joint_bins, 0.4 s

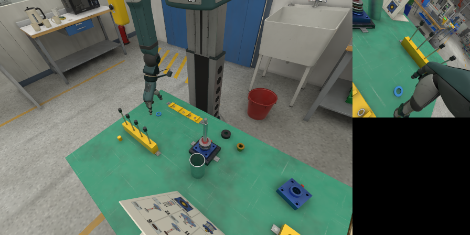R joints -13 76 104 -26 1, 494 114 68, -19 -3 -98, 96 20 -19, 60, tips 15 -5 124, 15 97 126, 6 43 75. Torso joints 937. Base. Camera 854 680 645, -45 -52 -72, -67 73 -11

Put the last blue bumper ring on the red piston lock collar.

132 134 132 109 169 89 128 137 115 128 119 115 128 128 128 128 128 128 128
